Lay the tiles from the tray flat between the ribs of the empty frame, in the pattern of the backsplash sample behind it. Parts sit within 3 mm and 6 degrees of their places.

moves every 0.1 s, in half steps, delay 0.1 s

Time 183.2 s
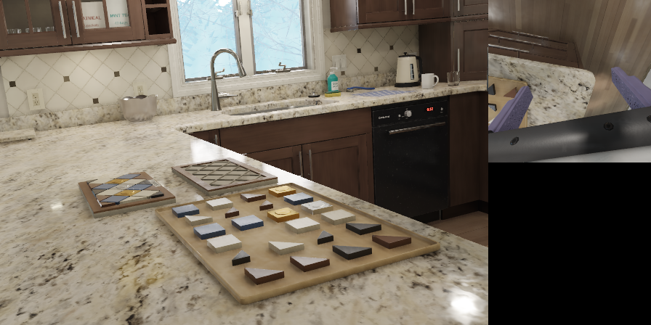C512 R624527441500600501574501432110e710490460

hold
B501498498
B504493494
B508487489
B512480483
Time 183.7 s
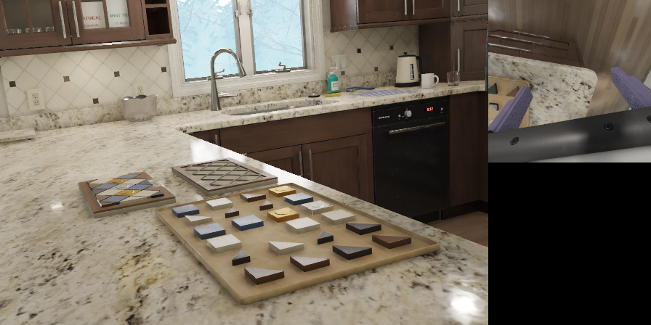C512 R619527443499600501573501431110e706490461

B515473478
B517468473
B520464470
B522460467
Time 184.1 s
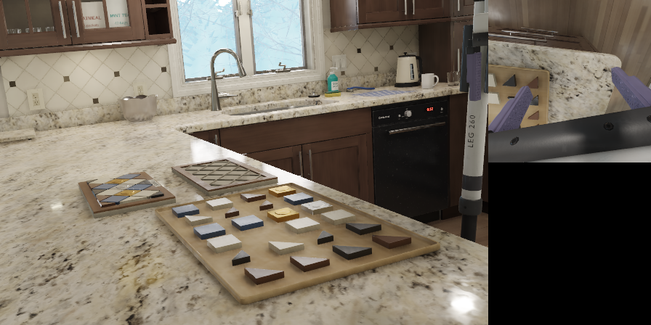C512 R595527454500600501567501426110e683490465

B523458465
B523457464
B523458464
B522459465
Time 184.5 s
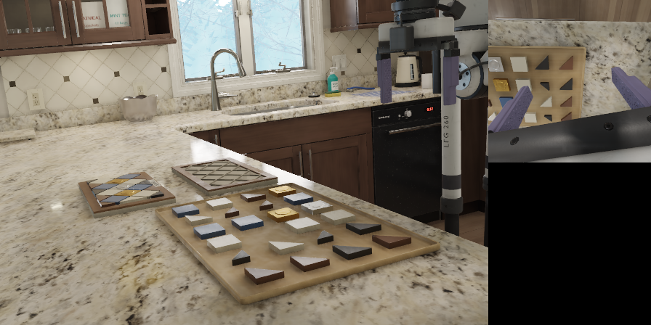C512 R567527469500600501560501420110e659490472

B520462468
B519465471
B516470475
B514476479
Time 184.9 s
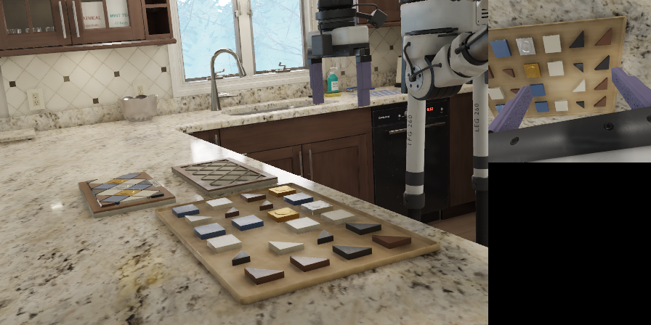C512 R540527488500600501552500415110e631490482

B510482484
B507489490
hold
hold
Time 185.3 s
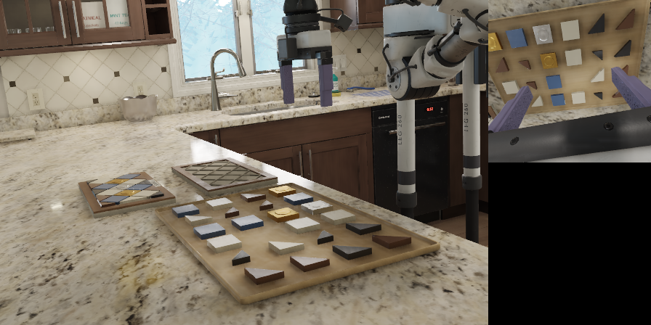C512 R528527497500600500549500413110e617490488

hold
hold
hold
hold
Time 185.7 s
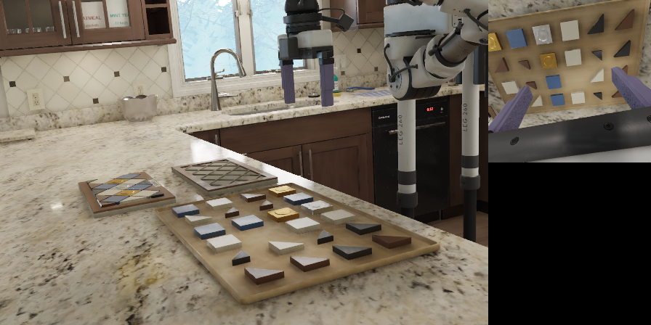C512 R529527496500600501549501413110e617490488

hold
R500510494500490500460
R501524488500482500460
R503542478500476500460
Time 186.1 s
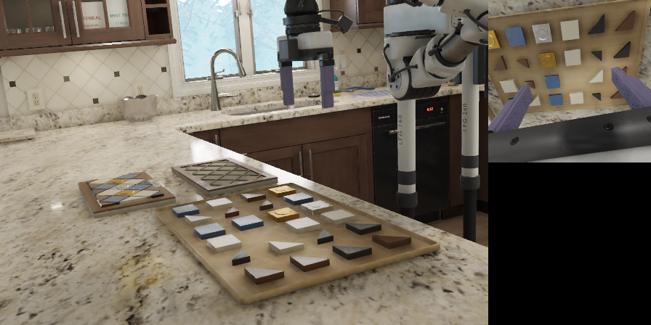C512 R529529496500600501553501415110e617490488

R505558470500472500500
R506570462500470500460
R506578458500470500460
R506582456500470500464
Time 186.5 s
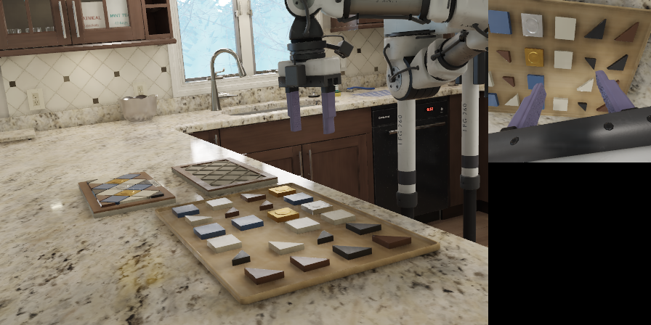C512 R530541489500600501569501428070e620494487

R506584456500470500500
R504586456500470502500e506532492
R504590456498470502500
R506590462498470500500
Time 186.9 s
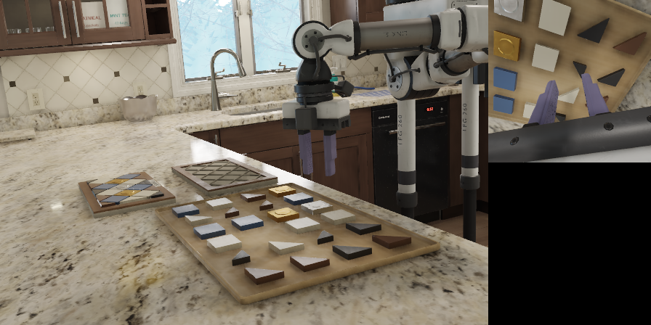C512 R531560479499600501583501445034e621502485

R505584468500472500500
R503568476500476500500
R501550486498482500500
R500528494498490500500
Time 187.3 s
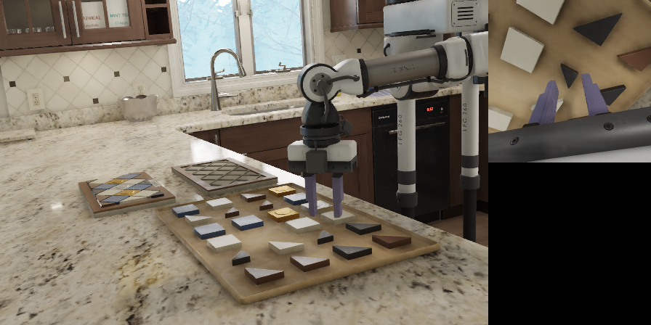C512 R532576473500600501593501462034e622509484

hold
hold
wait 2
R500510498
R498522496
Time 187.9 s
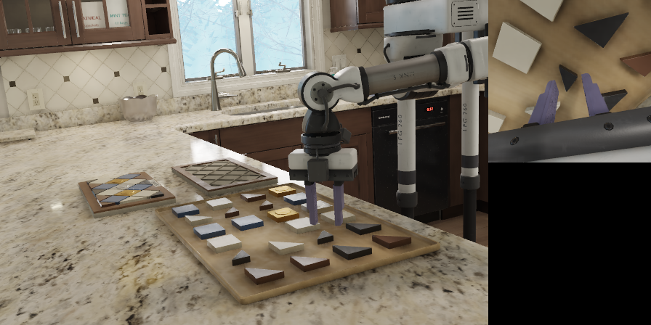C512 R532578473500600500594500465034e622511483

R498524496
R500520500
R500516500
R500514500500500500483
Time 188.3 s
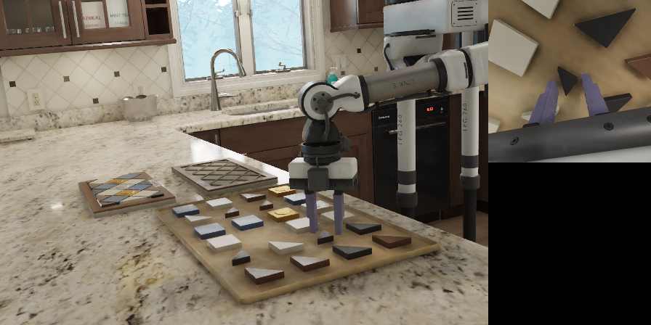C512 R532583472500600500593500465034e621513483

R500508500
R500504500
hold
hold
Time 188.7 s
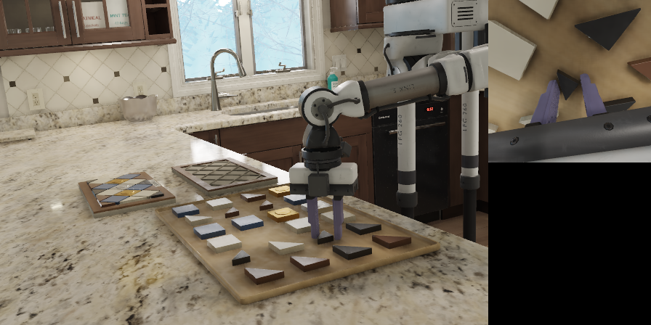C512 R532585472500600500594500465023e621514483

hold
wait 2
R500488500
R500476502
R497464514
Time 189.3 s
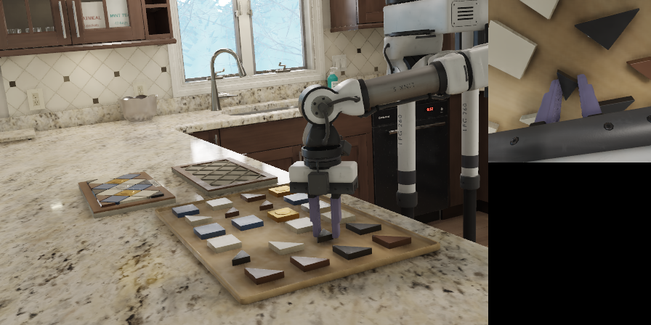C512 R531582472500600500593500465023e621513483

R493462530
R488466553
R483474575
R478484595
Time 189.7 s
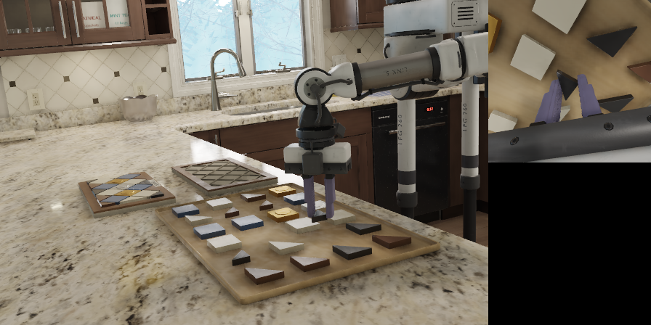C512 R529575483500600500594500465023e620508483

R473492605
R473496609
R473498609
R473500611
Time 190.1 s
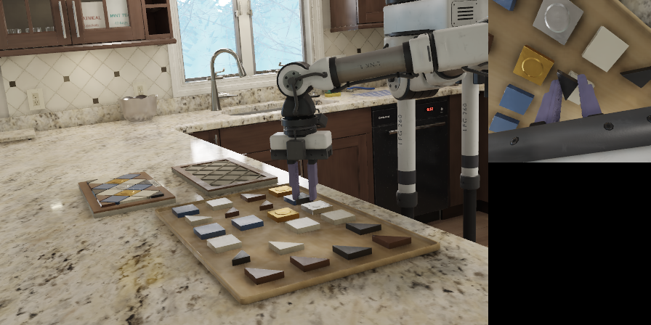C512 R524574505500600500594500465023e611505483

R473500611
R475500609
R475500609502502502500
R473500609
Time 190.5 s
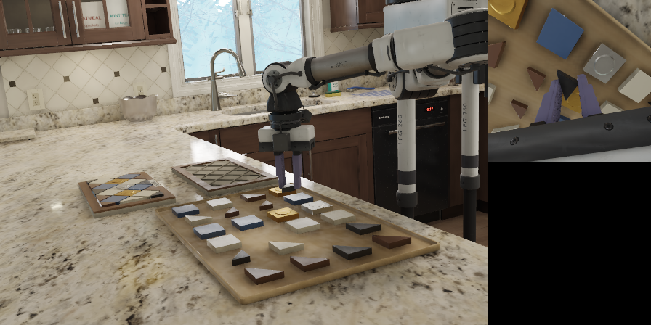C512 R519574526500600500593500465023e600504482

R473500611
R475500611
R475500609
R475500609
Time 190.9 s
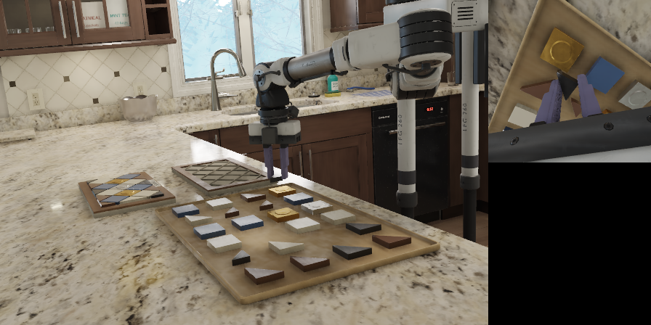C512 R514574549500600500593500464023e581502485

R473500611
R473502611
R473504607
R478508597
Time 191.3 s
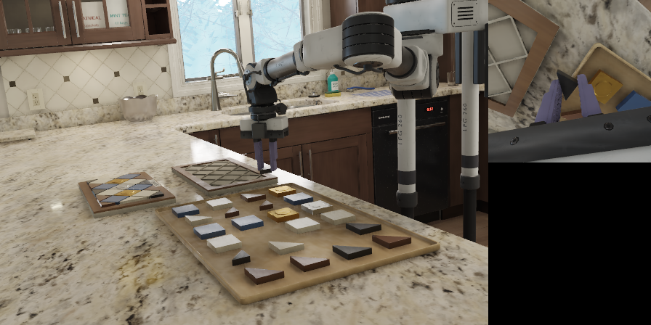C512 R508575575500600500593500464023e553501498

R480512581
R487514557
R492512536
R497508516
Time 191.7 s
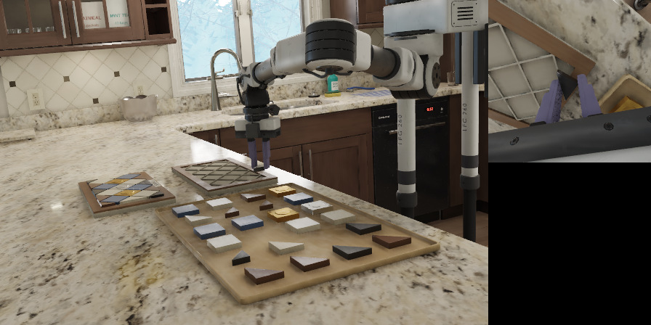C512 R505577588500600500593500464023e543502506

hold
hold
R500500500
R500502502
R502510502
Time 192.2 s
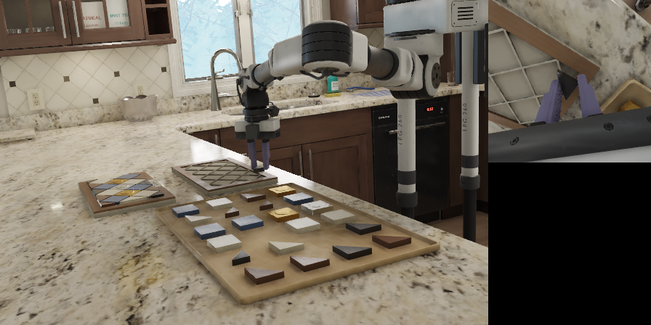C512 R505578589500600501593500464023e541502507

R506518502
R506522502
R502518500
R500514500
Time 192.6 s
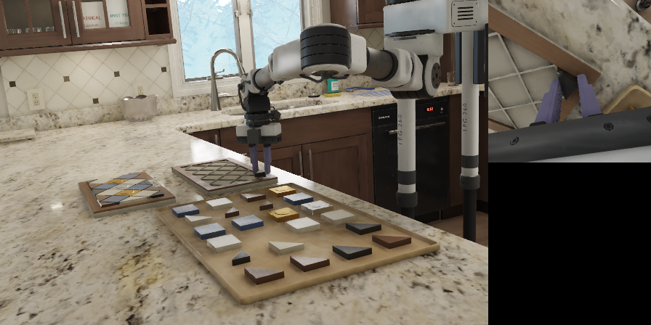C512 R506582589500600501593500464023e540504507

R500508500
R500504500
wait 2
R500500500500498500510
R500500500500498500505
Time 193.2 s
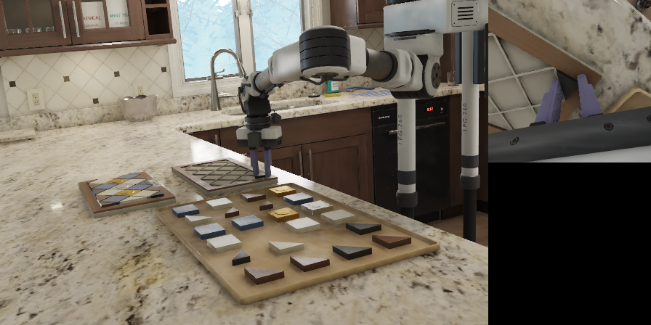C512 R506583589500600501593500464023e540505507

R500500500500500500500
hold
hold
hold
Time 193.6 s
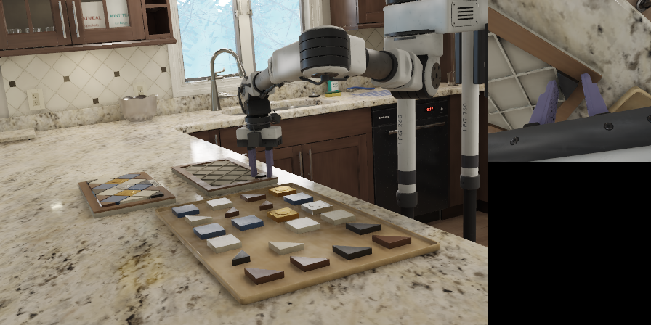C512 R506583589500600500593500464028e540505507

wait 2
R500490500
R500480498500498500500
R498470490500482500500
R497468480500464500517
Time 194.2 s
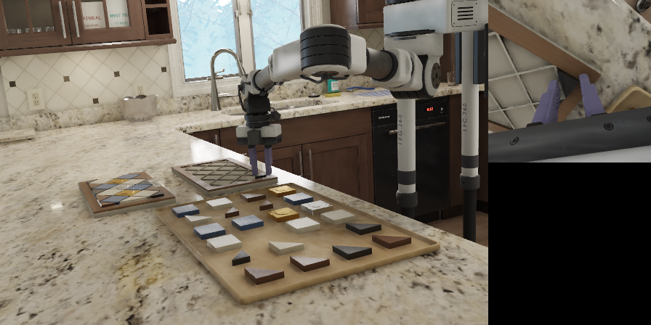C512 R506580589500600501594500466028e541503507

R494472466500452500500
R492480454500444500500
R491488442500442498500
R489494433500442498500
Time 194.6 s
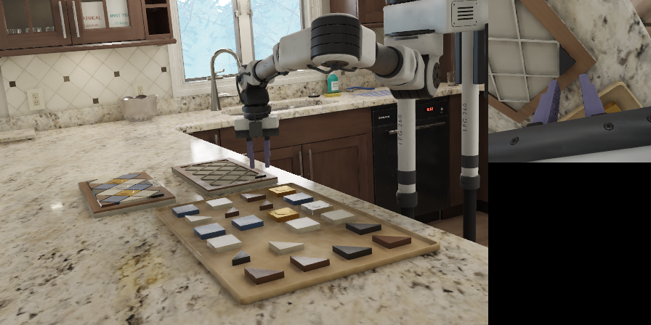C512 R505575583500600500600500496028e546499503

R487498429500442500500
R487500429500440500500
R489500431500442500500
R489500431500442500500
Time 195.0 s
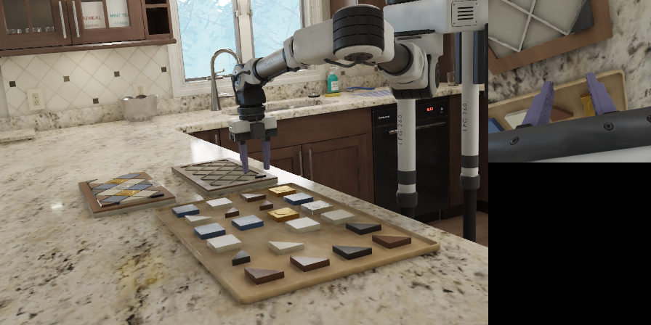C512 R502574568500600501592499539045e556497497

R489502431500442500500e539506478
R489506431500442500500e535522476
R489514439500442500500e529522479
R490518448500444500500e523508487
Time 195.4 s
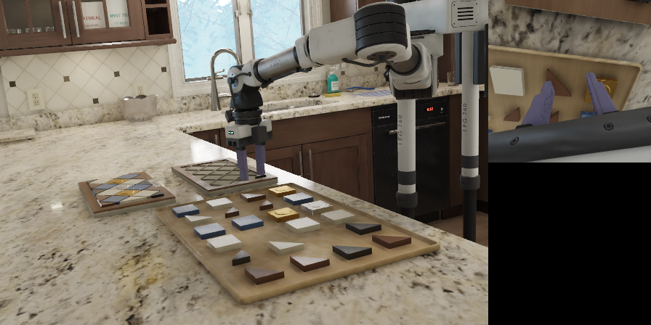C512 R500575554500600501568499574045e564498492

R494520464498452500500e512504493
R497518478498464500500e506502496
R498512490500480500500
hold
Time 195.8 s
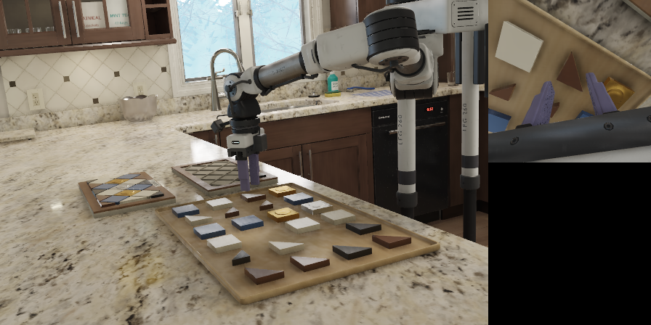C512 R498579545500600501536499593045e568500490

hold
hold
R498512502
R498524502
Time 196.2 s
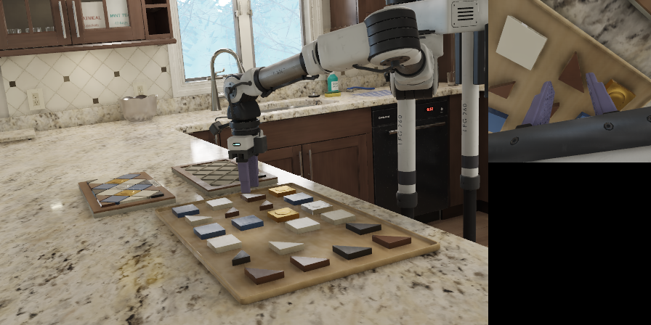C512 R498579545500600501535499594045e567501490

R498526500
R498520500500500500483
R500514500
R500508500
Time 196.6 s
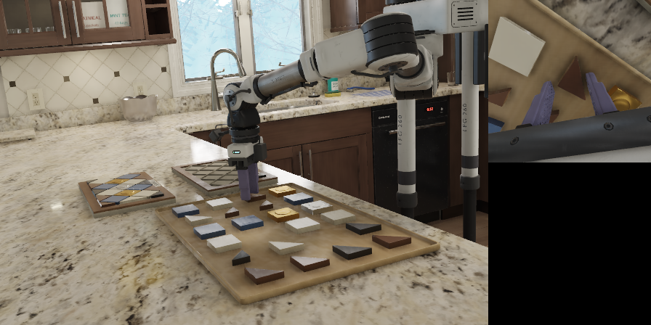C512 R498584545500600501535499594045e566503490

hold
hold
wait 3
R500488500
R500474502500502500500
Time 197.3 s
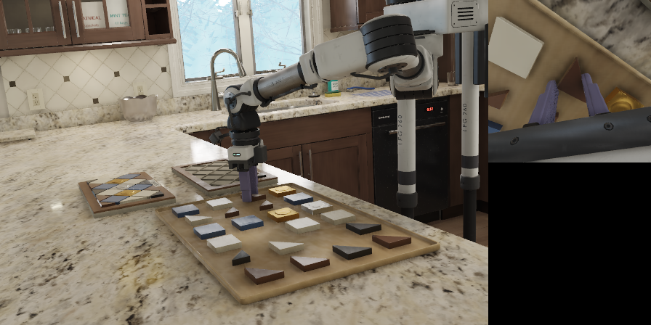C512 R498585545500600501535499594034e566503490

R499464514500510500500
R501462530500520500500
R500466554500528500500
R499474576500532500500
